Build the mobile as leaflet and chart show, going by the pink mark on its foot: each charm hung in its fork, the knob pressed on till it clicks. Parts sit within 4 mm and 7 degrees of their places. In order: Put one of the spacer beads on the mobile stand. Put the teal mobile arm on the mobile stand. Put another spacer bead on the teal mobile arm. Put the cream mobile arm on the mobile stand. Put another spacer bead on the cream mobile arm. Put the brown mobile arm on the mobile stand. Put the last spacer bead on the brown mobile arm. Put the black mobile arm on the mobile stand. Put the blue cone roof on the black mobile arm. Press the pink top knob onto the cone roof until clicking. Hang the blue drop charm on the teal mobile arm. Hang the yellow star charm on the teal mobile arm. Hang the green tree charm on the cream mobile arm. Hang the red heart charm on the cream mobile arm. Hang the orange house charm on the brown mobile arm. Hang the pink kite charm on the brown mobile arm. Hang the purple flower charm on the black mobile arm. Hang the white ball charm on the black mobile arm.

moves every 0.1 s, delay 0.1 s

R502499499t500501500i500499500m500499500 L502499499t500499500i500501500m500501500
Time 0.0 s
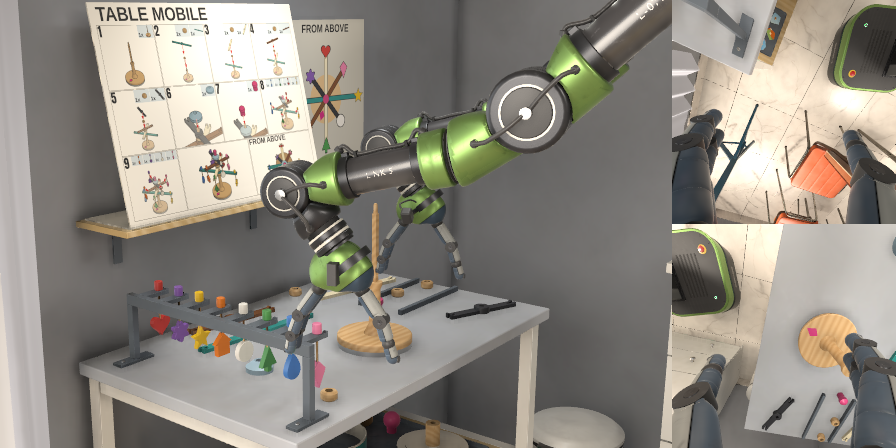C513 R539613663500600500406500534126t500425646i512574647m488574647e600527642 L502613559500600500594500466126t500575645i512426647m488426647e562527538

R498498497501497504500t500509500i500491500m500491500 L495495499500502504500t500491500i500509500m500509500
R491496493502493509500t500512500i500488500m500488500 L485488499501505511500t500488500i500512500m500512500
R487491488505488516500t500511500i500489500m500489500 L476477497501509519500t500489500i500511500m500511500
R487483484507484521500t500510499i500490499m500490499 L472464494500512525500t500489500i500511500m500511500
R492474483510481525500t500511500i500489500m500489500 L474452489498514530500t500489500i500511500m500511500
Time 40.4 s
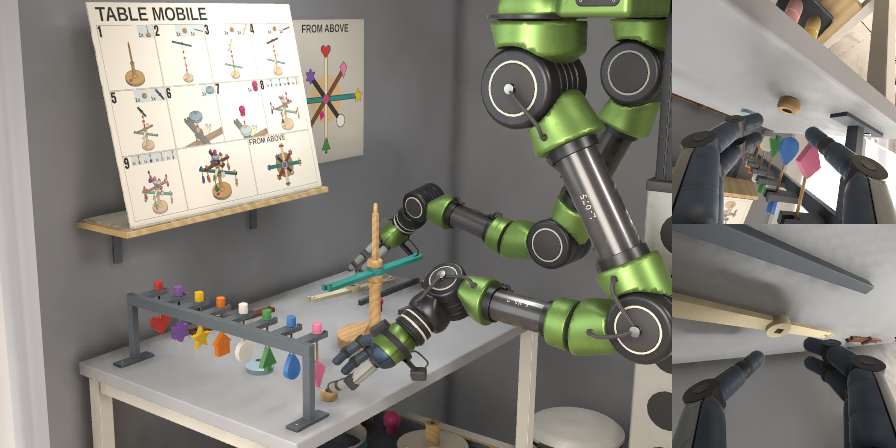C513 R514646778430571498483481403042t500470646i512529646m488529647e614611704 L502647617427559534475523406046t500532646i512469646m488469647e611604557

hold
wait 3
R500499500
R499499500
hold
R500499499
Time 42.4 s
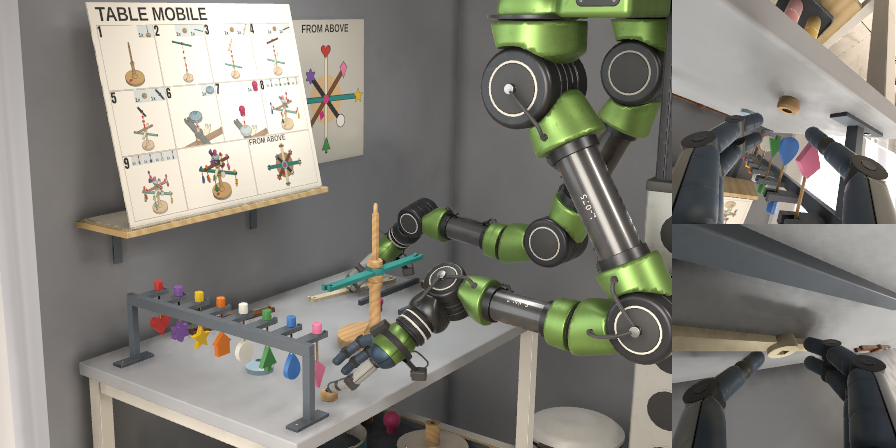C513 R511654778429571499483481403042t500470646i512529646m488529647e612610704 L502647617427559534475523406046t500532646i512469646m488469647e611604557

Rt500504502i500492499
Rt500505502i500491498
Ri500492499
Ri500493499
Ri500493498
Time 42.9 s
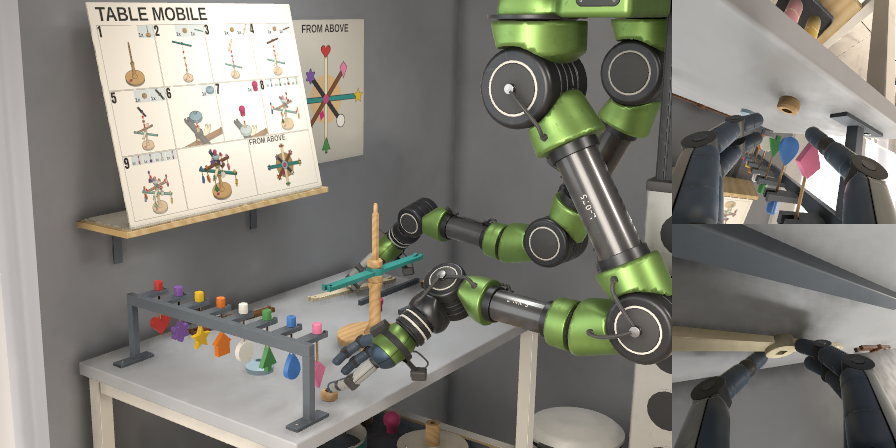C513 R511654778429571499483481403034t500473648i512518645m488529647e612610704 L502647617427559534475523406046t500532646i512469646m488469647e611604557

Ri500492498
hold
Ri500494498
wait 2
R500490499
R500478497499499500500
R501461489500493501500
R504452477500486502500t500503499
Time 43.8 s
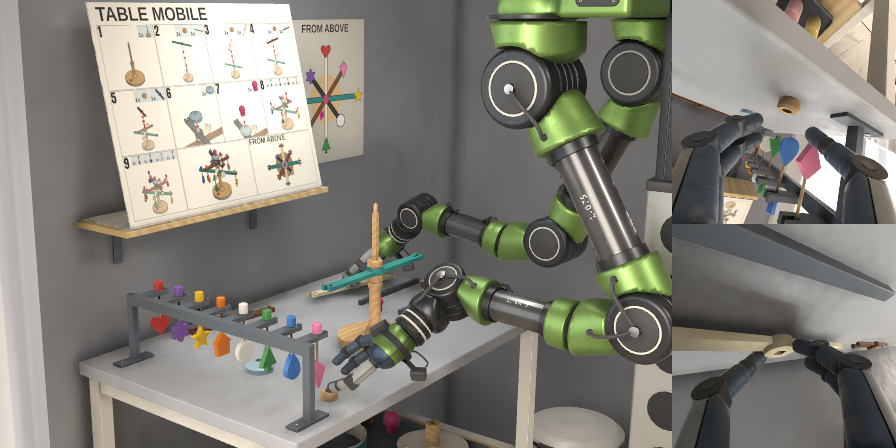C513 R511648777429571497485481403034t500472648i512517645m488529647e613610704 L502647617427559534475523406046t500532646i512469646m488469647e611604557

R507448464500478503500
R508449454499472503500i499496499
R508451449499468503500i499496499
R509452447499467503500i499496499
R509453446499466503500
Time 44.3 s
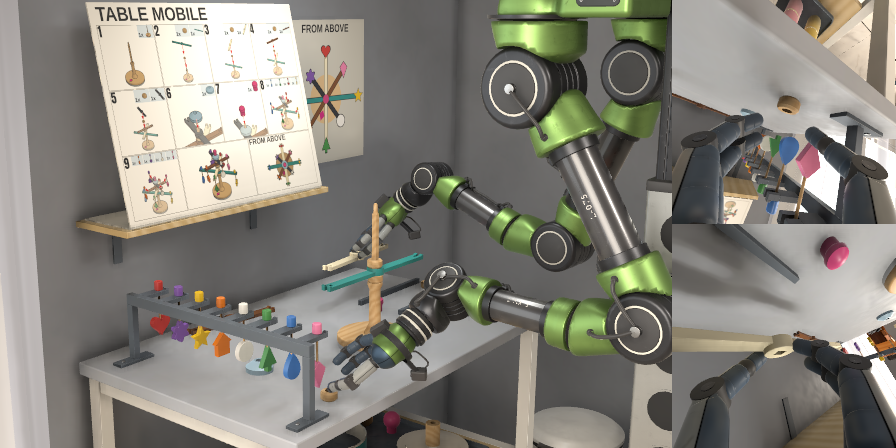C513 R514628760432568472520481404034t500472648i512517645m488529647e616612702 L502647617427559534475523406046t500532646i512469646m488469647e611604557

R509453445498466502500
R509453445498465502500
R508453445498465501500
R507453445499466501500
R506453444499466500500
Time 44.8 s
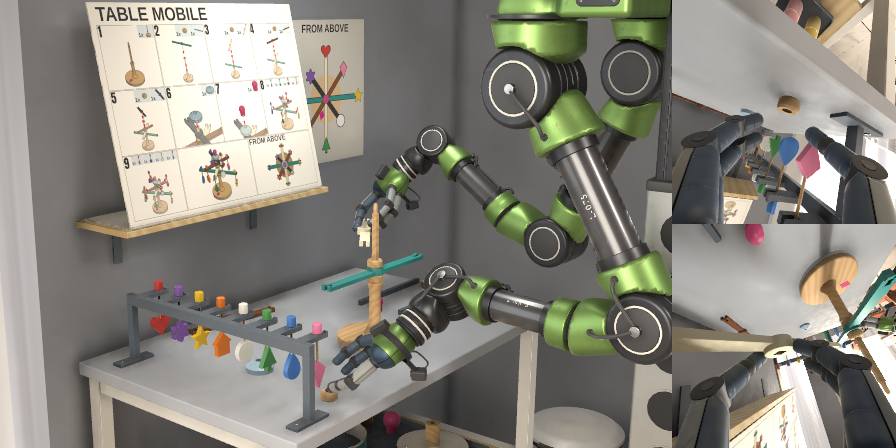C513 R518607735453566441565481427034t500472648i512517645m488529647e612610705 L502647617427559534475523406046t500532646i512469646m488469647e611604557

R506453443500467500500
R505453442500467499500
R503454441501468499500
R502456440502468499500
R500461439503469499500
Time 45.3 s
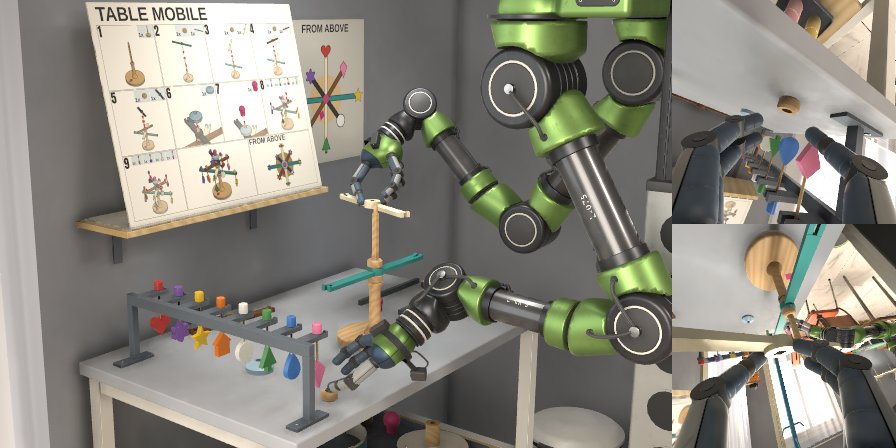C513 R520585707491567427594481470034t500472648i512517645m488529647e596602707 L502647617427559534475523406046t500532646i512469646m488469647e611604557

R500468441503471499500
R499485453503477500500
R500500468502485500500
R500507484
R501504494500497500500
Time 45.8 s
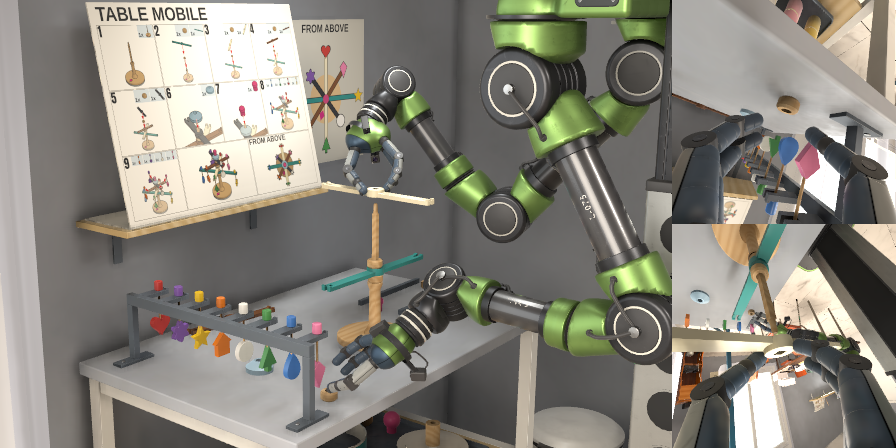C513 R520579688513571431598481500034t500472648i512517645m488529647e587597703 L502647617427559534475523406046t500532646i512469646m488469647e611604557

hold
hold
hold
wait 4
R502500500
hold
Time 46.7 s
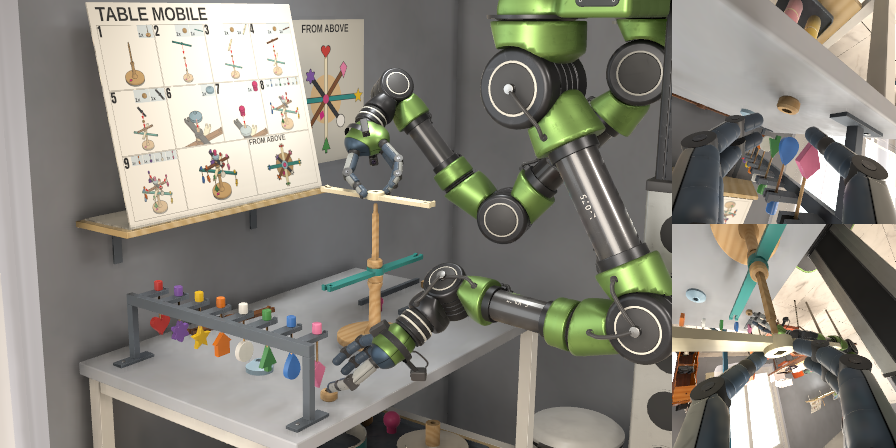C513 R520580688514571431598481501034t500472648i512517645m488529647e586597702 L502647617427559534475523406046t500532646i512469646m488469647e611604557

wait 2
R501505500
R502510499
R502514499500499501500
R502514499
R501515500
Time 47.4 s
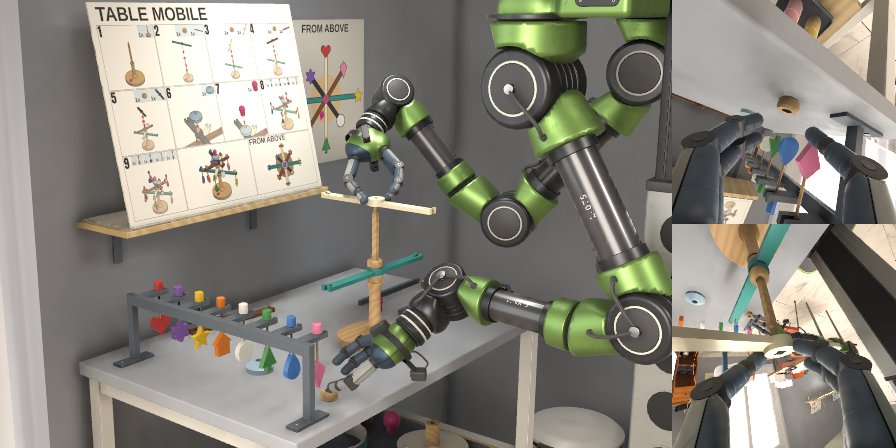C513 R521584688515571431598482502034t500472648i512517645m488529647e589599701 L502647617427559534475523406046t500532646i512469646m488469647e611604557

R501516500
R501518500
R501522499
R501529499
R501534499
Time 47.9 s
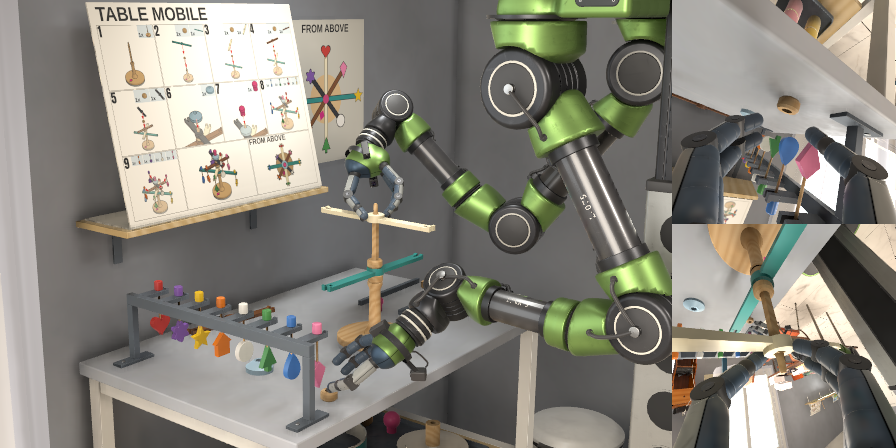C513 R521592688515571431598482502034t500472648i512517645m488529647e592602700 L502647617427559534475523406046t500532646i512469646m488469647e611604557

R502537500
R502536500501501500500
R501531500
R501524500
R501514500
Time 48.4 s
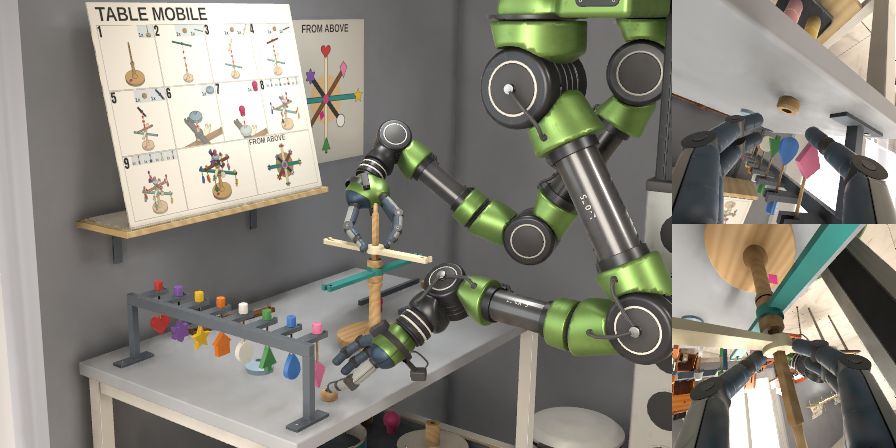C513 R521608688514571431598481501034t500472648i512517645m488529647e599606697 L502647617427559534475523406046t500532646i512469646m488469647e611604557

hold
hold
hold
R501499500501498501500
R501498500502496502500
R501498499502494502500
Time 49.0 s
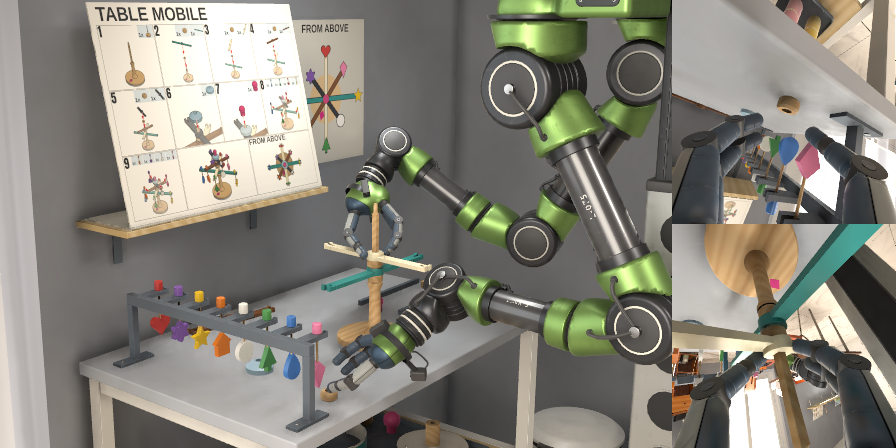C513 R521610688515572432598482502034t500472648i512517645m488529647e600607696 L502647617427559534475523406046t500532646i512469646m488469647e611604557

R502498499502494502500
R502498499502496501500
hold
hold
hold
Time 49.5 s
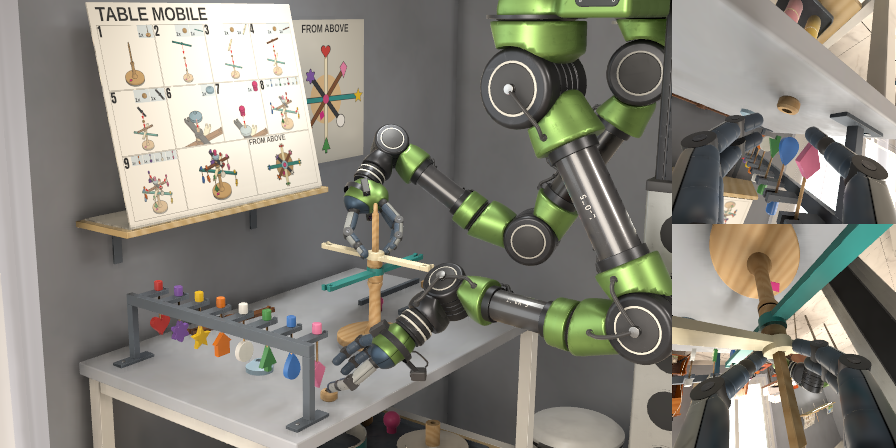C513 R521610688517574435598484508034t500472648i512517645m488529647e599606696 L502647617427559534475523406046t500532646i512469646m488469647e611604557

R501499500 L496507502t500498500i500501500m500501500
L492515504t500494499i500504500m500504500
L489520505t500498500i500501500m500501500
L491518504t500494498i500505499m500505499
L494511503t500500501i500500501m500501500
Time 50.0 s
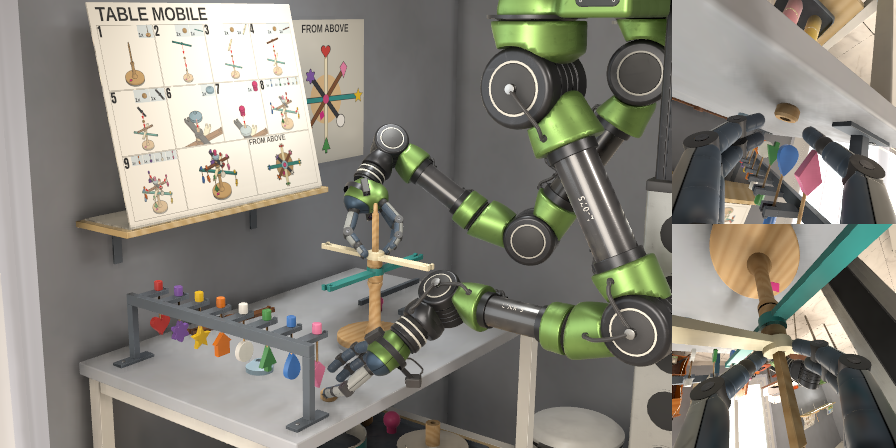C513 R521610688518574435598484508034t500472648i512517645m488529647e599606696 L500651618427559534475523406040t500529645i512471646m488471647e610605560

Lt500496500i500503500m500503500
Lt500502501i500500501m500500501
L501500500
Li500499500m500499500
Lt500501500i500506500
Lt500498500i500509498
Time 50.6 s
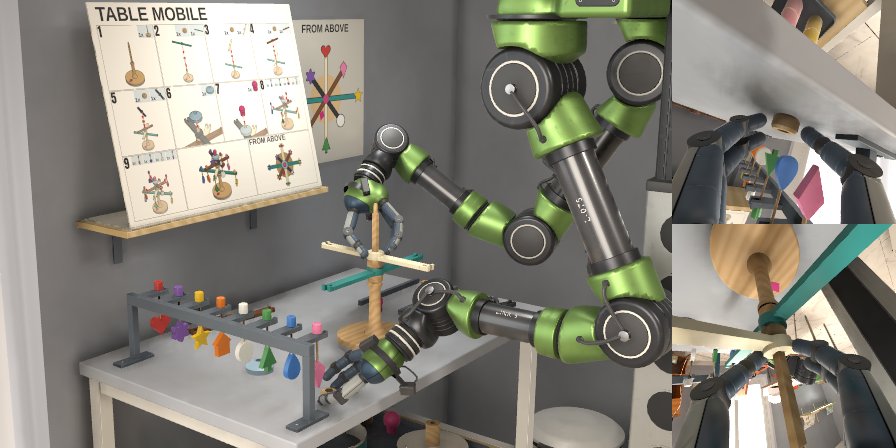C513 R521610688517574435598484508034t500472648i512517645m488529647e599606696 L498654619427559534475523406037t500527645i512473647m488473647e609607561

Lt500495502i500509498
Li500509498
Li500508498
L501500500501500500500t500498500i500508498
hold
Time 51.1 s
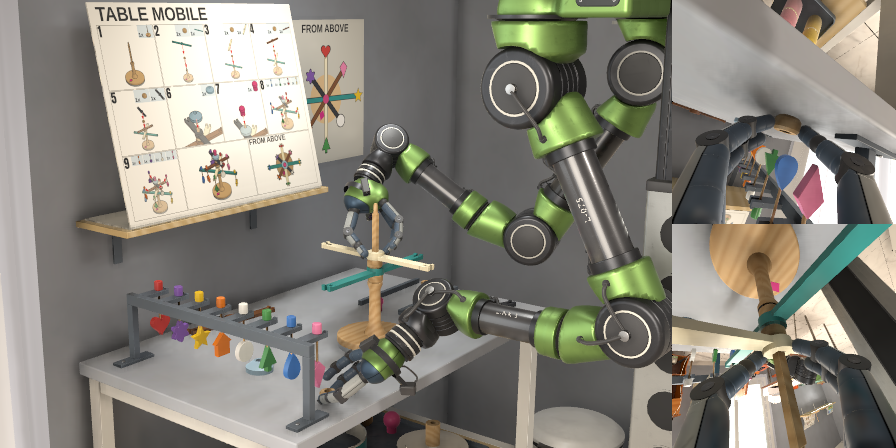C513 R521610688517574435598484508034t500472648i512517645m488529647e599606696 L498654619426559534475523406030t500524647i512483645m488473647e609606561

hold
hold
Li500505498
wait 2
Lt500498500
Rt500501500i500498500 L502496501i499505499
Rt500501500i500499500 L504487503500502500500i499505499
Rt500498500i500502500m500502500 L513481511502509499500i499505499
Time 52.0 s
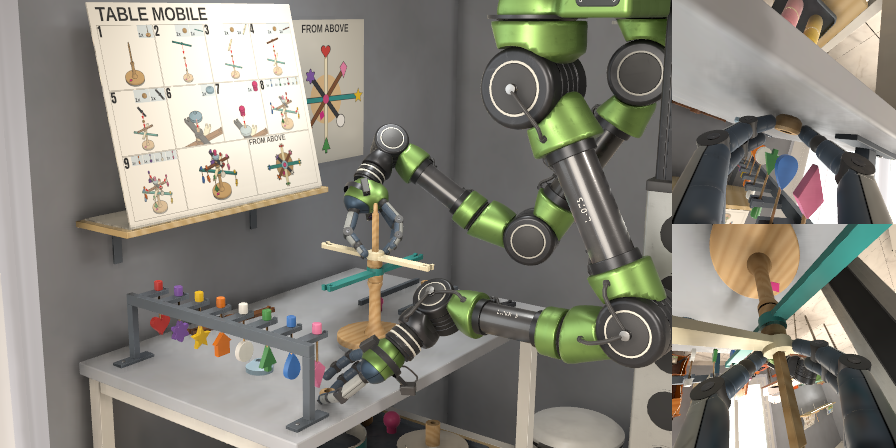C513 R521610688517574435598484508034t500472648i512517645m488529647e599606696 L498654619426559534475523406030t500525647i512483645m488473647e609606561

Rt500497500i500503500m500503500 L526480522504518498500i499504499
Rt500496500i500504500m500505500 L536481534506528497500i499504499
Rt500493499i500510500m500507500 L538479542507534497500i499504499
R501494501t500496498i500510501m500503500 L533474546507537497500i499504498
R500483504t500499498i500508501m500499500 L527468547507538497500i499504498
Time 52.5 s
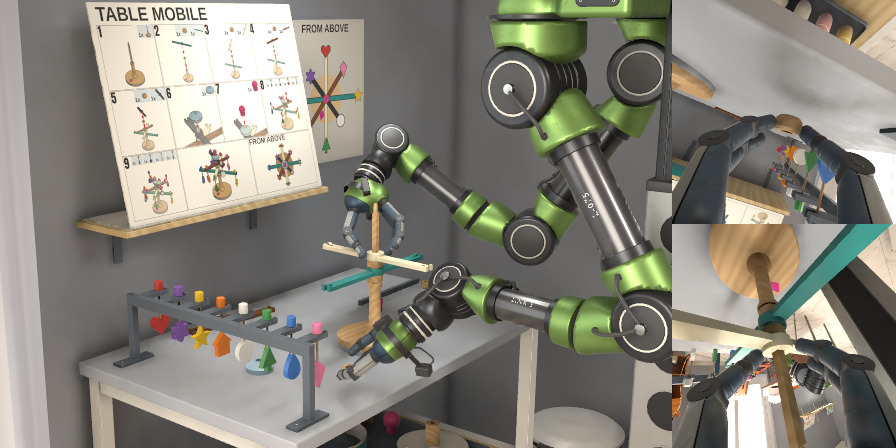C513 R521610688518574435598484508043t500468648i512522646m488534647e599606696 L509646630442559557450529418030t500525648i512484645m488473647e613601554

R500479514500504500500t500502499i500505501m500496500 L519461547506539499500
R503482528501511500500m500496500 L511454548505539500500
R508495544502521500500 L505448547504538502500
R514508555503531500500 L500443545503537502500
R518518561503537500500 L497439542502535503500
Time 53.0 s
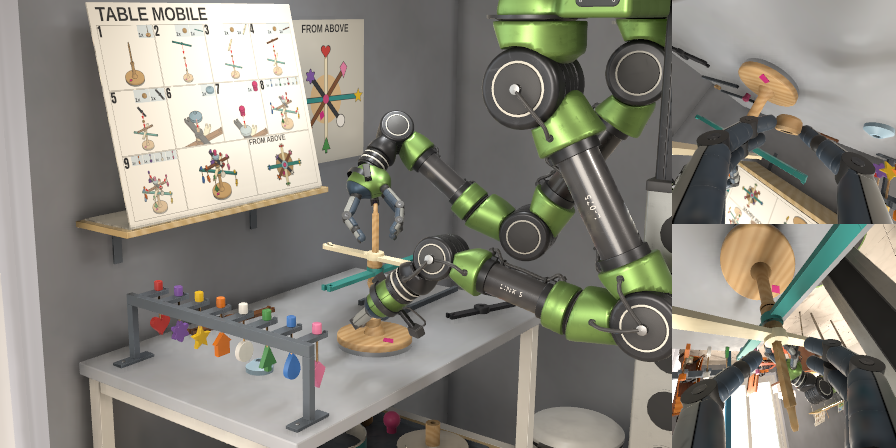C513 R521603696510575434599484496046t500467646i512530647m488532647e598605700 L518629652484554582416536460030t500525648i512484645m488472647e612606565

R519522561503540500500 L494437540502533503500
R520522559503540499500 L493436537501531504500
R520522557503540499500 L492435535501529504500
R521521556503540498500 L494434534500528505500
R522521554502540498500 L496434533500527505500
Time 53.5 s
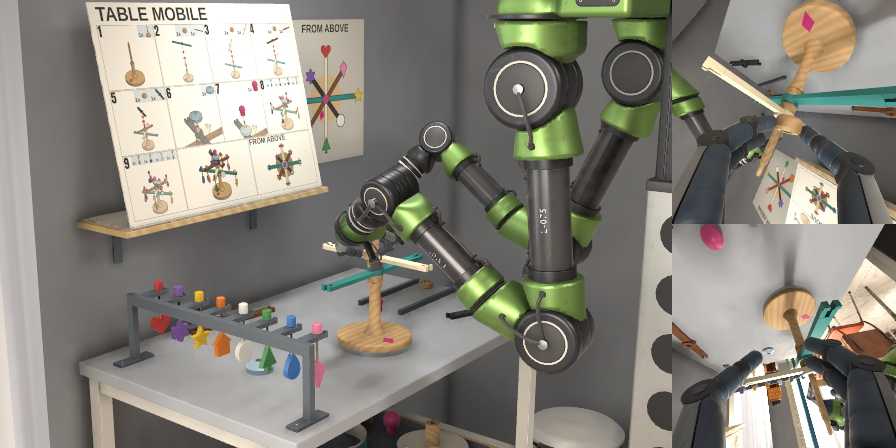C513 R528612723473577442579484441046t500467646i512530647m488531647e615612699 L516602670523553582405532506030t500525648i512484645m488472647e580618587

R523520553502541498500 L502437534499527506500
R524520552502541498500 L509444535498527507500
R525520553501541498500 L513464530498523506500
R526519553501540498500 L511492519499515504500
R528520554500540497500 L507510509
